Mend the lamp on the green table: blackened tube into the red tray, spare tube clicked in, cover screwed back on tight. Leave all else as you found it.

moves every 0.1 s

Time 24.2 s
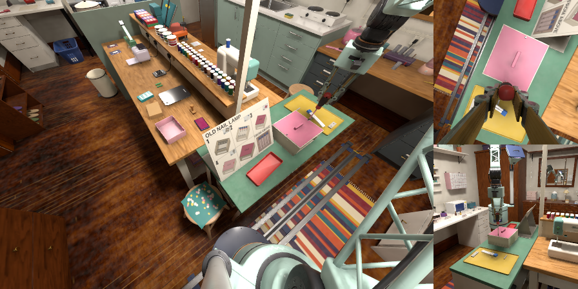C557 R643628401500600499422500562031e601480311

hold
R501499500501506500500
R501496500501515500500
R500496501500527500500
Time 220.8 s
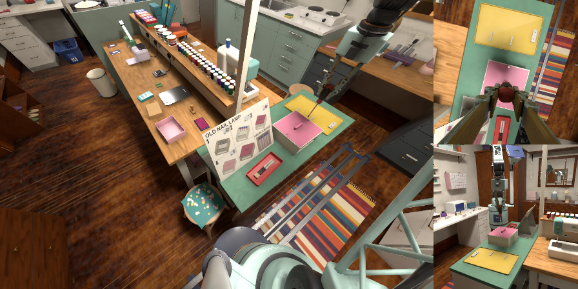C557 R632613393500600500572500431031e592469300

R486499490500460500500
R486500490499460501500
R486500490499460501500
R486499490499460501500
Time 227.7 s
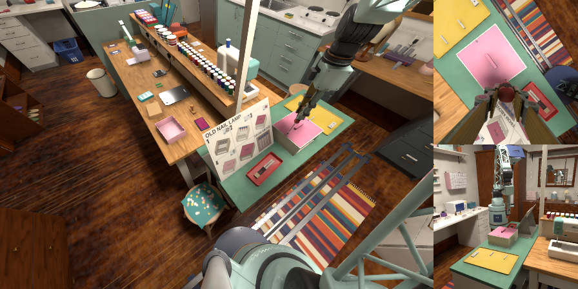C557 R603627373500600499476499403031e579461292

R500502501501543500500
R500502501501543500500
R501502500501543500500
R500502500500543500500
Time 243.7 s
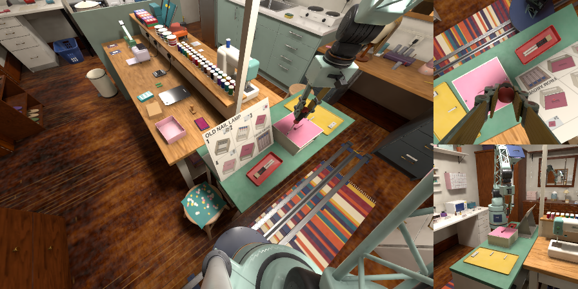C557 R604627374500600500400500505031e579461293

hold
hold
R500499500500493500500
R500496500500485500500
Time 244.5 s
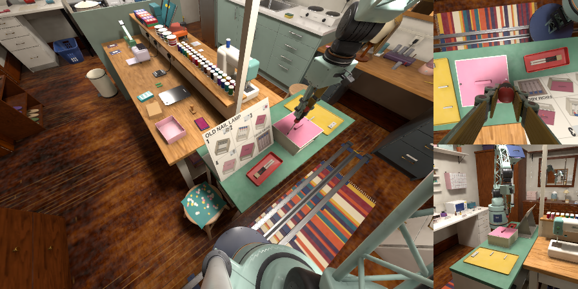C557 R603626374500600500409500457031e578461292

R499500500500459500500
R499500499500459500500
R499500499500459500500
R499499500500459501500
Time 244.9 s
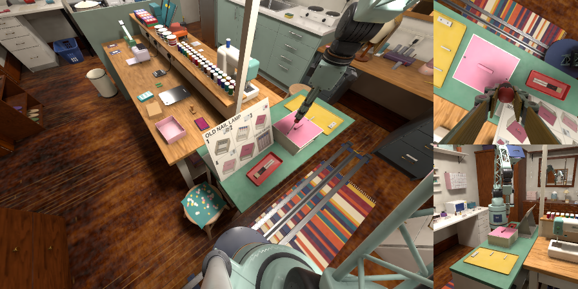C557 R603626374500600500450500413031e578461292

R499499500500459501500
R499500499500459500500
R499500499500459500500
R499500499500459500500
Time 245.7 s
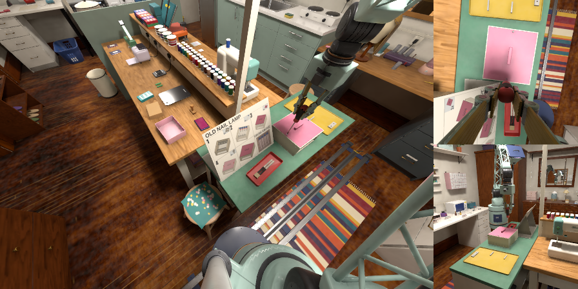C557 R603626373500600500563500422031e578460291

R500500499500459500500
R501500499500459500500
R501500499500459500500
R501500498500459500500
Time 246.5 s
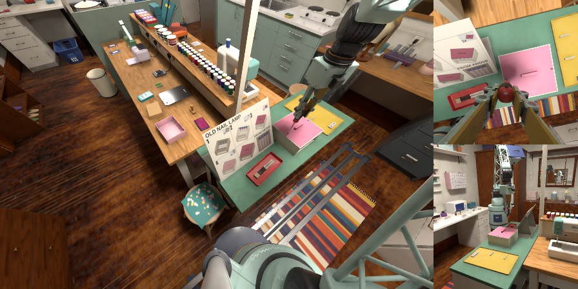C557 R603626372500600500595500532031e578460291

R501500500500459500500
R501500500500459500500
R501499500500459500500
R501499500500458500500
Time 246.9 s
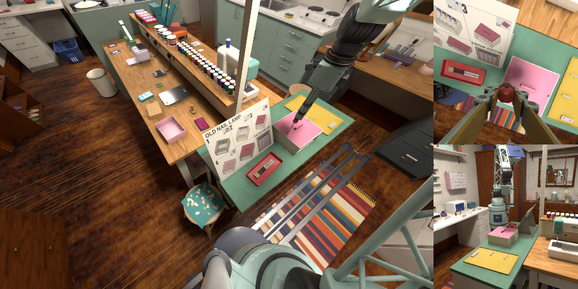C557 R604626372500600500560500580031e578460291

R501500500500459500500
R501500501500459500500
R501500501500460500500
R501502500500472500500
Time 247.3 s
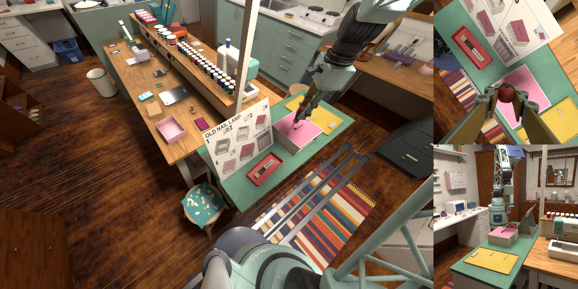C557 R604626373500600500504500600031e578460291

R501506500
R500505500500512500500
R499502499500531500500
R499502499500541500500
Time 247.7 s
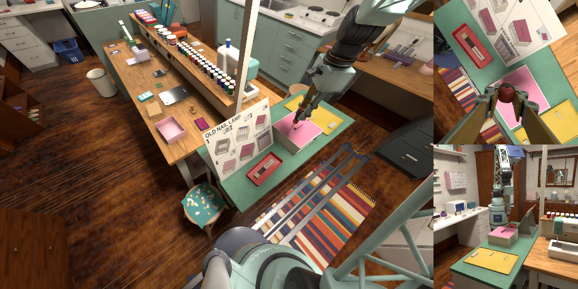C557 R604628373500600500515499599031e579460292

R499502499499543500500
R499502500499542501500
R498502499500542501500
R498502499500543500500
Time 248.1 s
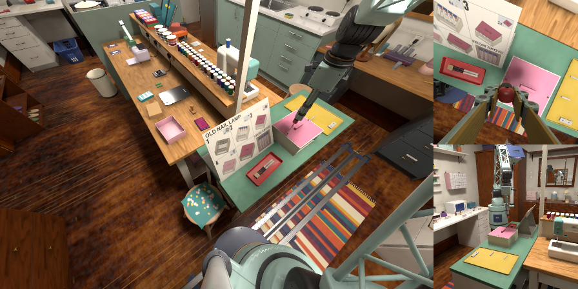C557 R604628372500600500569500572031e578460292

R498502500500543500500
R499502501500543501500
R499502500500543501500
R499502501500543501500
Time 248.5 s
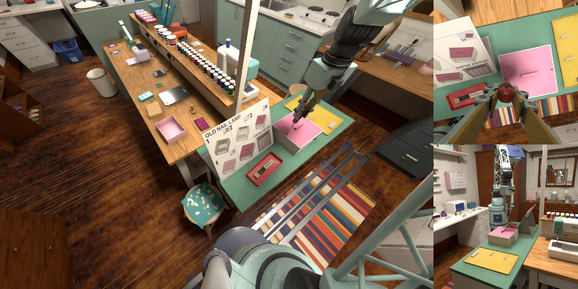C557 R603628372501600500598499518031e578461292

R498502501500543501500
R499502501501542501500
R499502501501543501500
R500502501501543501500
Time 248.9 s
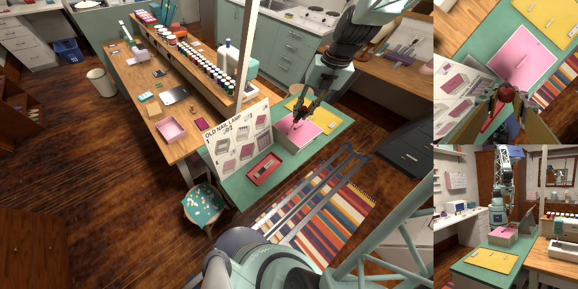C557 R603628373501600500591499457031e578461292

R500502502501543501500
R500502501501543501500
R500502502501543501500
R500502502501543501500
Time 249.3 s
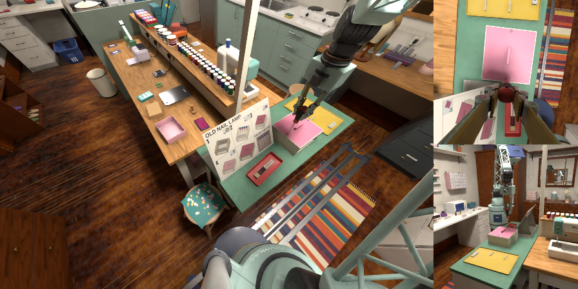C557 R603628373501600499549499413030e578461293

R500502502501543500500
R500502502501542500500
R501502501501542500500
R502502501501543501500
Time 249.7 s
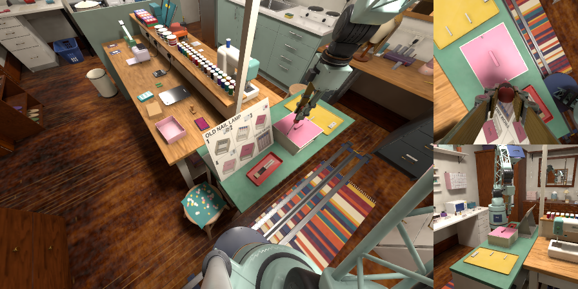C557 R603628374501600499489499401030e578461293

R502502501501543500500
R501502501501543500500
R501502500501543499500
R501502500501543499500
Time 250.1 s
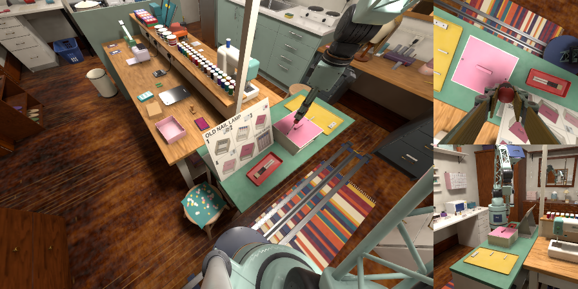C557 R603628374500600499433499426030e579461293

R502502500501543500500
R502502500500543500500
R502502500500543500500
R501502500500542499500
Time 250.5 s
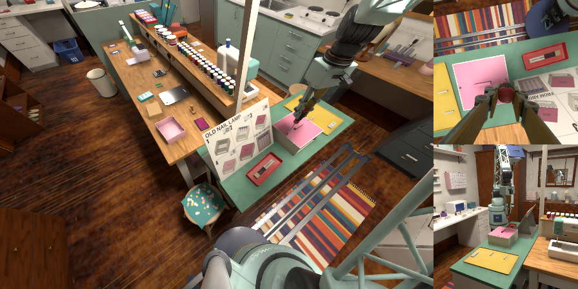C557 R604628374499600500402499479030e579461293

R501502499500532499500
hold
R501502500500504500500
hold
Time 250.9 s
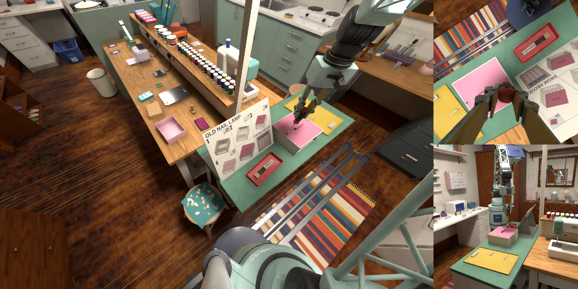C557 R604628374499600500400499508030e579461293

R500502500
hold
R500500499501495499500
R500496500500488499500
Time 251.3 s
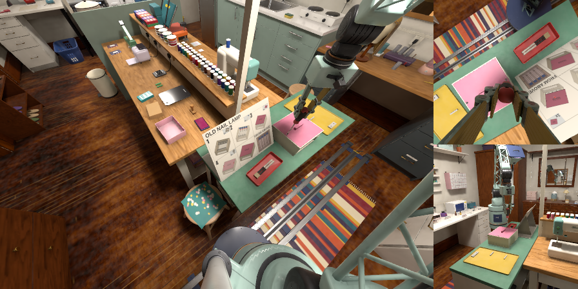C557 R604628374500600501400500506031e579461292

R500495501499477499500
R499496501500466500500
R498500501500460500500
R499500500500459500500
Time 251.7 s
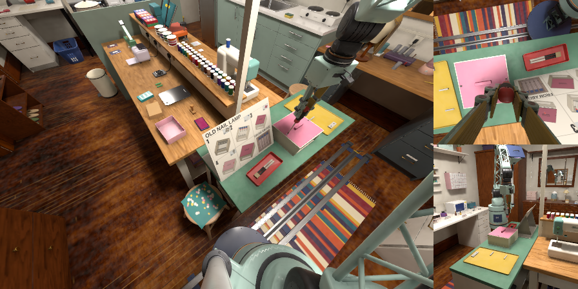C557 R604626374500600500408500462031e578461292

R499500500500459500500
R499500500500459500500
R499500500500459500500
R499499499500459500500
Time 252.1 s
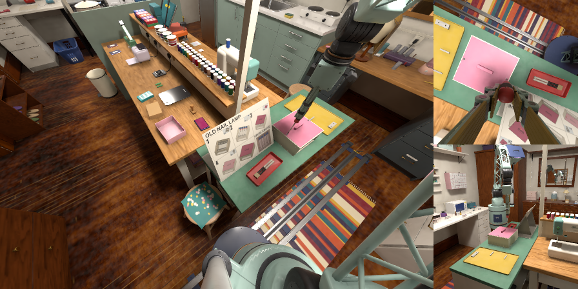C557 R603627374500600500446500416031e578461292

R499499499500459500500
R499500499500458500500
R499500499499458500500
R499500499499458500500
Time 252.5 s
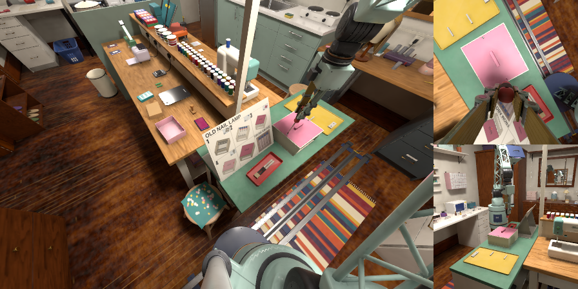C557 R603626373500600500504500400031e578460292

R499500499500458500500
R500500499500459500500
R500499499500459500500
R500500499500459500500
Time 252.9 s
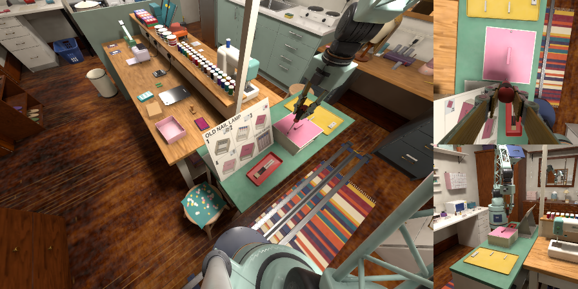C557 R602626373500600500561500420030e578460291

R500500498500459500500
R501500499500459500500
R501499499500459500500
R501500499500459500500
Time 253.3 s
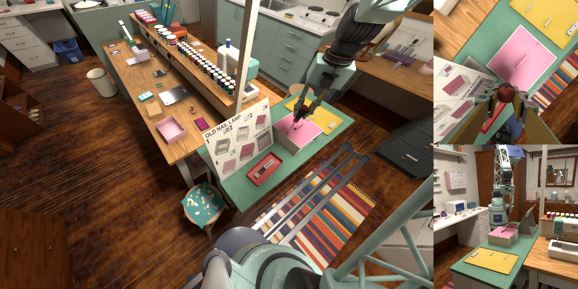C557 R603626373500600500595500469030e578460291

R501500499500458500500
R501500499500458500500
R501500499499459500500
R501500500500459500500
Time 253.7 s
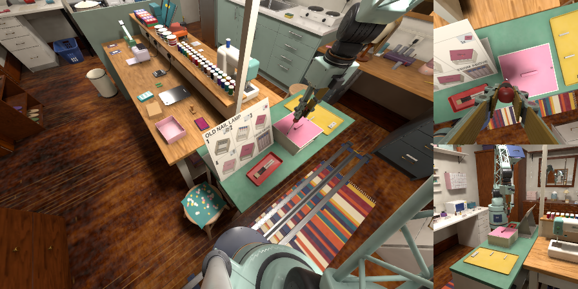C557 R603626372500600500596500529030e578460291

R501500500500459500500
R501500500500459500500
R501499500500459500500
R501500500500459500500
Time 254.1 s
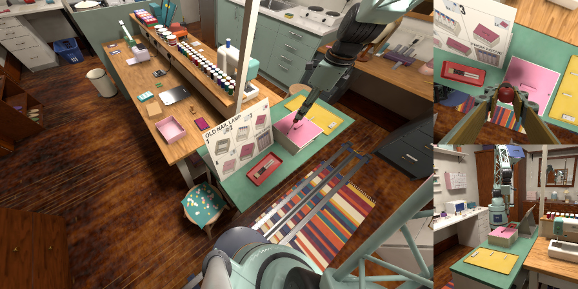C557 R604627372500600500562500578030e578460291

R501500500500459500500
R501500501500459500500
R501499501500459500500
R501501501500469500500
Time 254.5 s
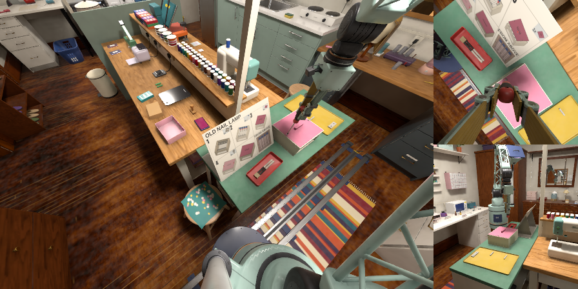C557 R604626372500600499506501600030e579460291

R500505500501486500500
R500506500501508500500
R499503499500528500500
R499502499500539500500
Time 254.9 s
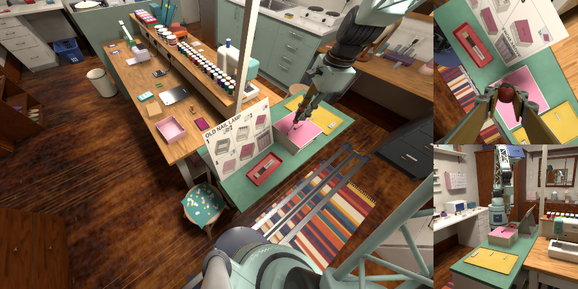C557 R604628373500600500512500599030e579461292

R499502499500542500500
R499502499500543500500
R499502500500543501500
R499502500500543501500
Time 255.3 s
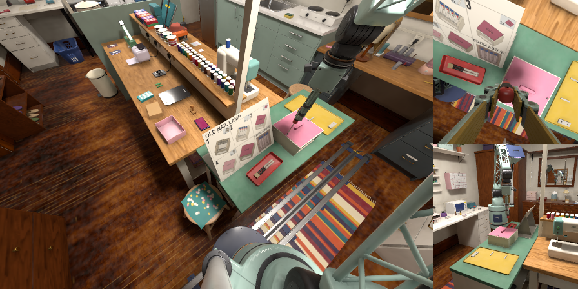C557 R604628372500600500567500574030e578461292

R498502500500543500500
R498502500500543500500
R498502501500543500500
R499502500501543501500
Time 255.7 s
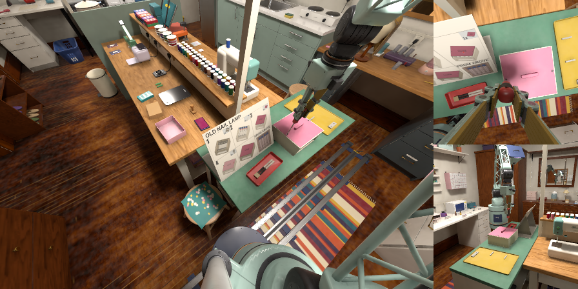C557 R603628372501600500598499521030e578461292

R500502501501543501500
R500502501500543501500
R499502501500543501500
R499502501501543500500
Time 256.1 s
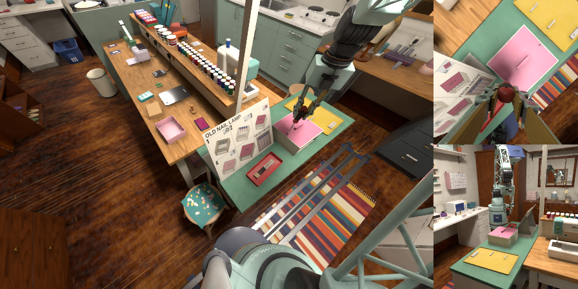C557 R603628373500600499592499461030e578461292

R499502501501543500500
R500502502501543501500
R501502502500543501500
R500502501501544501500
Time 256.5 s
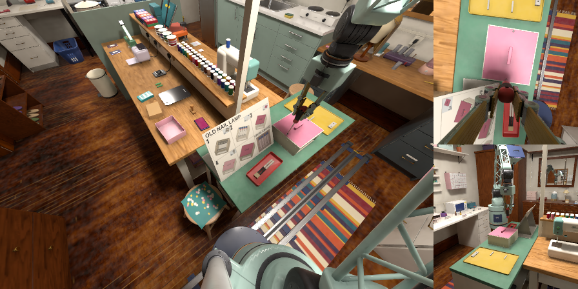C557 R603628373500600499552499415030e578461293

R500502501501544500500
R500502501501543500500
R501502502501543500500
R502502502501543501500
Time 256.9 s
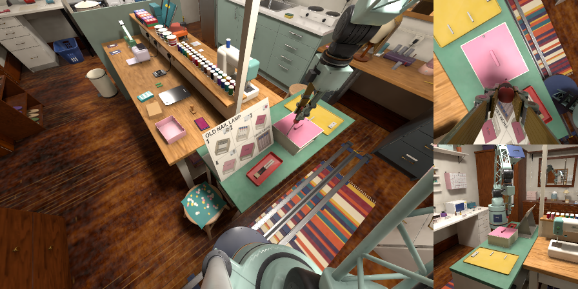C557 R603628374501600499492499400030e578461293

R502502501501543501500
R502502501501543500500
R501502500501543499500
R501502500501543499500
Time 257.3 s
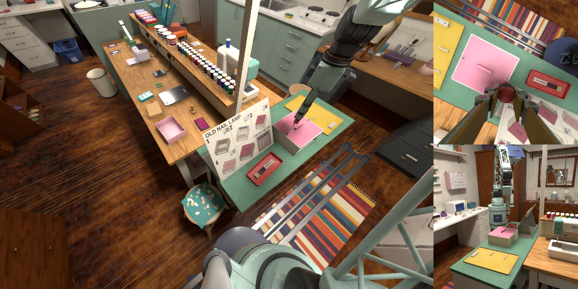C557 R603628374500600499435499424030e579461293

R501502500501543500500
R502502500500543500500
R501502500500543500500
R501502500500543499500
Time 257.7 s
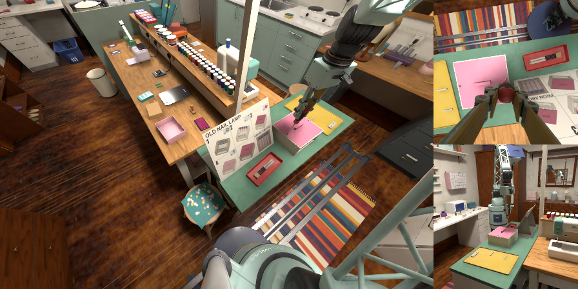C557 R604628374500600500403499475030e579461293

R501502499500535499500
R501502500500519500500
R501502500500506500500
R500502500
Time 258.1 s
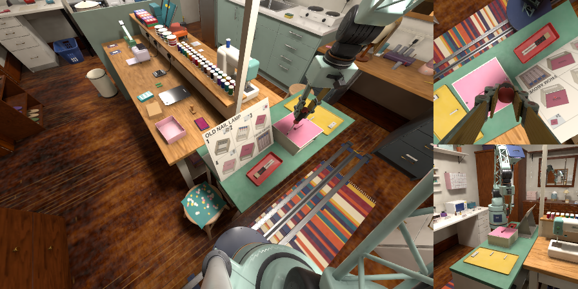C557 R604628374499600500400499507030e579461293

hold
R500500500500497499500
R500497500500491500500
R500495500500481500500
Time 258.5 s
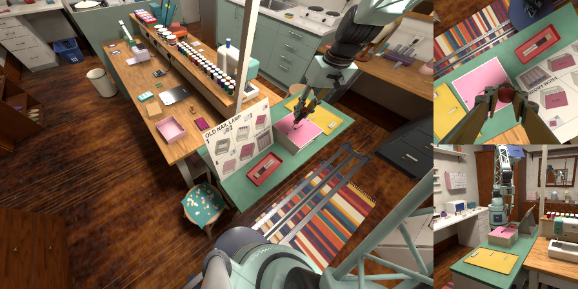C557 R604628374500600500400500502030e579461293

R499496500500469500500
R499499500500462500500
R499500501500459500500
R499500500500459500500
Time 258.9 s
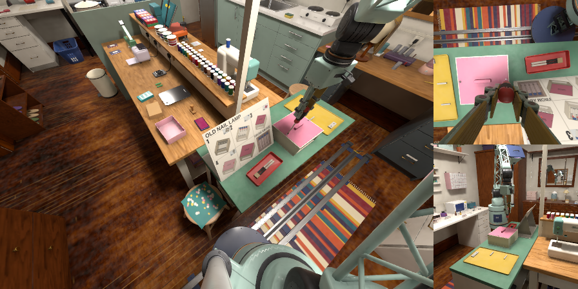C557 R604627374500600500412500452030e578461292

R498500500500459500500
R498500500500459500500
R499499500500459500500
R499499499500459500500
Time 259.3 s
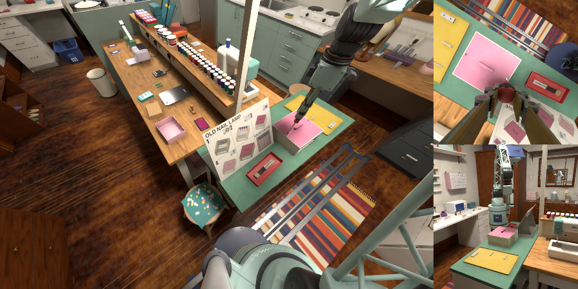C557 R603627374500600500455500411030e578461292

R499500499500459500500
R499500499500459500500
R500500499500459500500
R500500499500459500500
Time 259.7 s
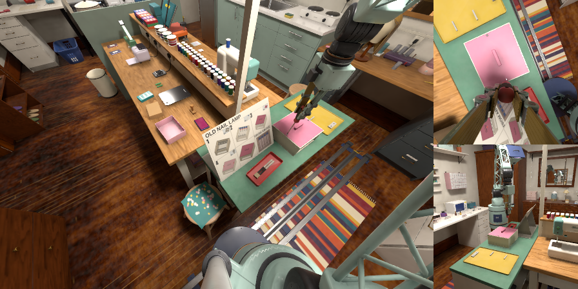C557 R603627373500600500514500401030e578460292

R500500499500459500500
R500500499499459500500
R500500499499459500500
R500500499500459500500
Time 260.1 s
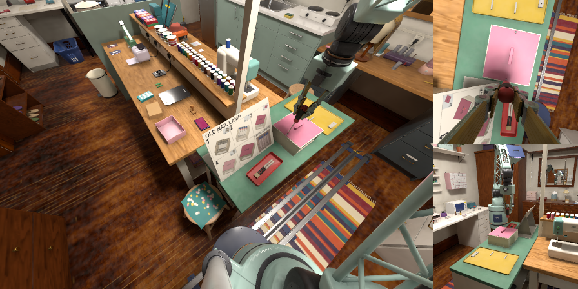C557 R603627373500600500568500426030e578460292

R500500499500459500500
R500499499500459500500
R501500499500459500500
R501500499500459500500
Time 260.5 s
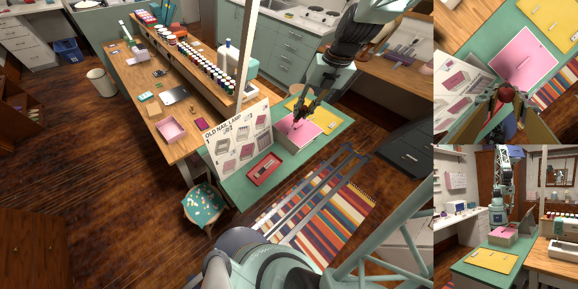C557 R603627373500600500598500478030e578460291

R501500499500459500500
R501499499500459500500
R501499499500459500500
R501500500500459500500
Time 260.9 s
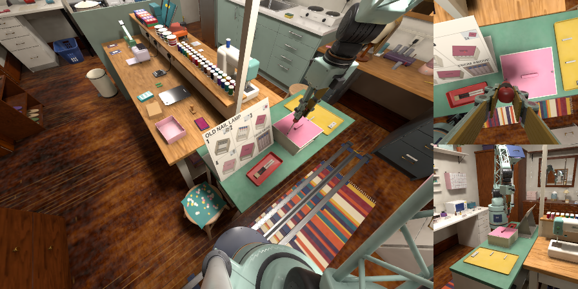C557 R603626372500600500593500537030e578460291

R501501500500459500500
R501500500500458500500
R501499500500458500500
R501499501500459500500
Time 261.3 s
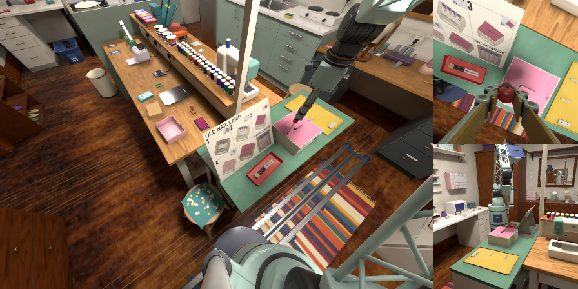C557 R604627372500600500554500584030e578460291

R501500501500459500500
R501500501500459500500
R501501500500464500500
R501504500500479500500
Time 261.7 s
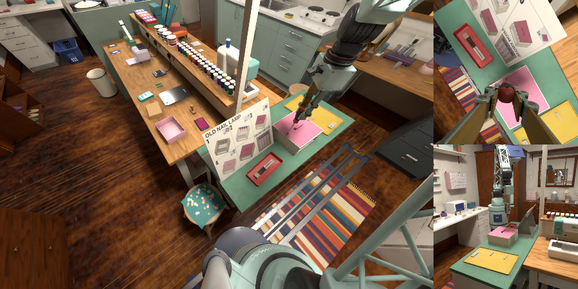C557 R604627373500600500500500600030e579461292

R500506500500498500500
R500504500500520500500
R499502499500536500500
R499502499500542500500
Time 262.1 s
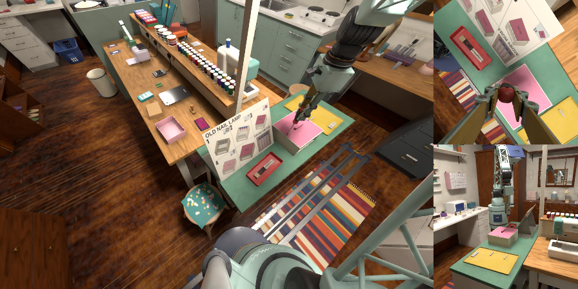C557 R604628372500600500521500598030e579461292

R499502499500543500500
R499502500500543500500
R499502500500543500500
R498502500500543500500
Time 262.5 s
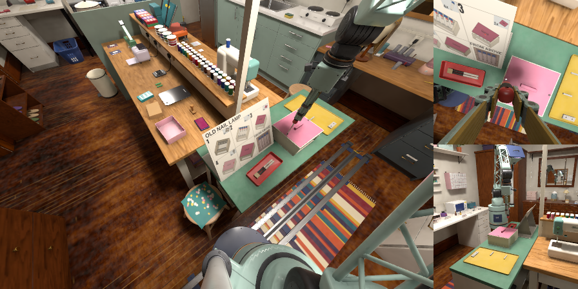C557 R604628372500600500573500568030e579461292

R499502500500543500500
R499502500500543501500
R499502500500543501500
R499502500500543500500
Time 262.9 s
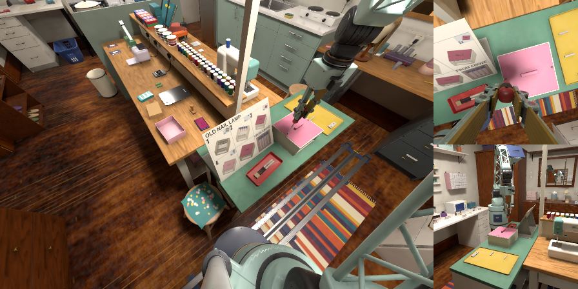C557 R603628372500600500599500513030e578461292

R498502501500543500500
R499502501500543500500
R500502501501543501500
R500502501501544501500
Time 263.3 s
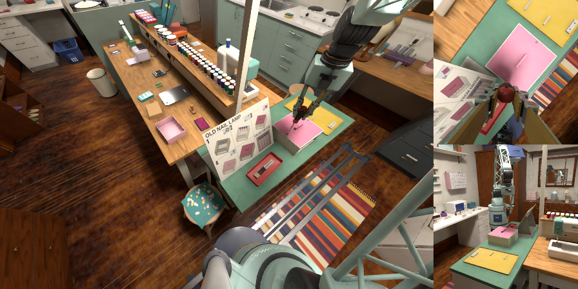C557 R603628373501600499588499453030e578461292

R500502501501544501500
R500502502500543500500
R500502502500543500500
R500502501501543500500
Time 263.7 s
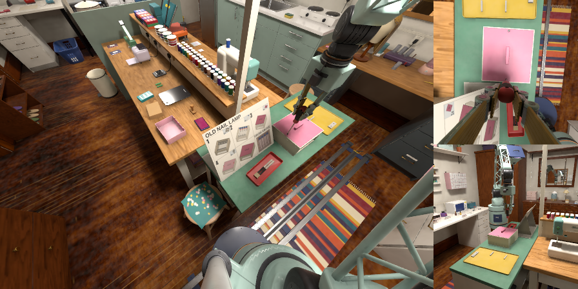C557 R603628373501600499544499410030e578461293

R501502501501543500500
R501502501501543500500
R501502502501543501500
R501502501501543500500
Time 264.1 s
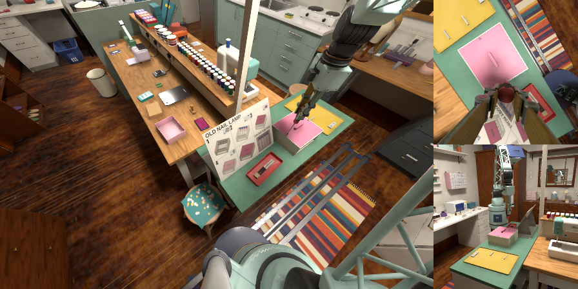C557 R603628374500600499483499401030e578461293

R501502500501544500500
R501502501501544500500
R502502500501543500500
R502502500501543500500
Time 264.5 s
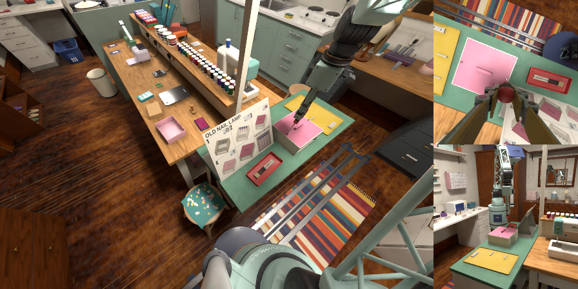C557 R603628374500600499429500430030e579461293

R502502500501543500500
R501502500500543500500
R501502500500543499500
R501502500500541499500
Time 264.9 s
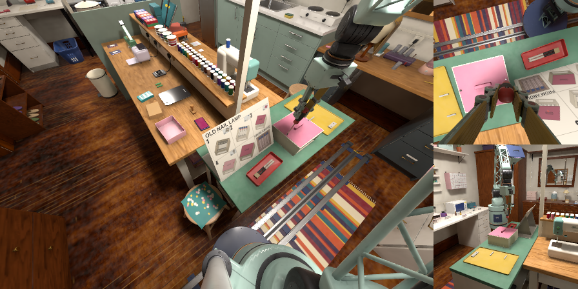C557 R604628374500600499401500484030e579461293

R501502499501526500500
R501502500501510500500
R500502500
hold
